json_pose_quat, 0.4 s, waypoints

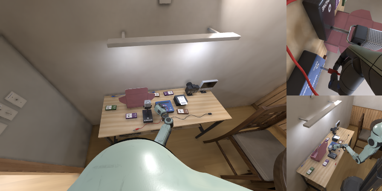R 622 -307 103, 73 -56 -40, 62 78 2, 1, tips 22 41 129, 24 68 131, 8 54 75, -14 52 67. Base. Camera 105 -14 947, 63 -12 -77, -19 -98 0
{"arm": {"position": [0.622, -0.307, 0.103], "rotation": [0.522, 0.280, 0.787, -0.171], "gripper": 0.001, "thumb": [0.022, 0.041, 0.129], "index": [0.024, 0.068, 0.131], "middle": [0.008, 0.054, 0.075], "ring": [-0.014, 0.052, 0.067]}, "base": [0.000, 0.000, 0.000]}

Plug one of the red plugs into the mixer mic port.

{"arm": {"position": [0.620, -0.307, 0.099], "rotation": [0.522, 0.283, 0.787, -0.167], "gripper": 0.000, "thumb": [0.023, 0.046, 0.126], "index": [0.025, 0.062, 0.128]}}
